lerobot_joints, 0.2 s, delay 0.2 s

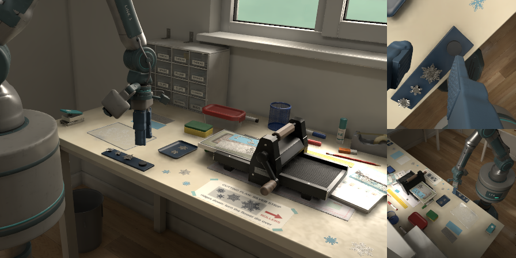R joints 63 31 130 -17 21 -132, 184 -365 82, -11 -2 -99, -99 10 10, 47. Torso joints 258. Base. Camera -864 -587 558, 93 5 -38, 7 -100 4
{"j1.pos": 63.4, "j2.pos": 30.9, "j3.pos": 130.3, "j4.pos": -16.7, "j5.pos": 21.2, "j6.pos": -132.0, "grip.pos": 52, "t1.pos": 258.3, "forward.pos": 0.0, "left.pos": 0.0, "turn_left.pos": 0.0}

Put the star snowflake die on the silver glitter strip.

{"j1.pos": 60.9, "j2.pos": 34.0, "j3.pos": 136.3, "j4.pos": -20.5, "j5.pos": 13.5, "j6.pos": -128.7, "grip.pos": 52, "t1.pos": 258.3, "forward.pos": 0.2, "left.pos": 0.2, "turn_left.pos": 0.0}
